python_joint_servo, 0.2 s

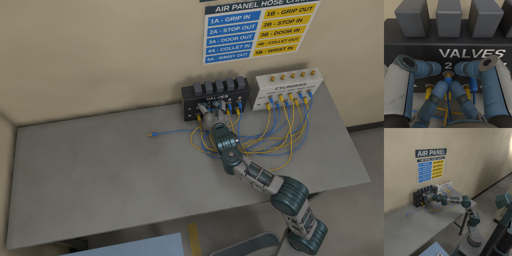R joints 51 -86 27 77 39 19 145, 761 34 134, 86 -13 -49, -45 -65 -62, 25, tips 0 -28 155, 28 0 155, 0 15 151, -13 0 149. Torso joints 381. Base. Camera 175 332 1226, 43 -16 -89, -33 -94 1
arm.servo_j([0.897, -1.499, 0.466, 1.349, 0.684, 0.324, 2.528])
arm.gripper.move(0.025)
arm.move_thumb(0.000, -0.028, 0.155)
arm.move_index(0.028, 0.000, 0.155)
arm.move_middle(0.000, 0.015, 0.151)
arm.move_ring(-0.013, 0.000, 0.149)
torso.move(0.381)
base.move(0.000, 0.000, 0.000)

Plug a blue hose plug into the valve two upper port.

arm.servo_j([0.894, -1.487, 0.471, 1.339, 0.678, 0.329, 2.526])
arm.gripper.move(0.029)
arm.move_thumb(0.000, -0.031, 0.157)
arm.move_index(0.030, 0.000, 0.157)
arm.move_middle(0.000, 0.018, 0.153)
arm.move_ring(-0.018, 0.000, 0.153)
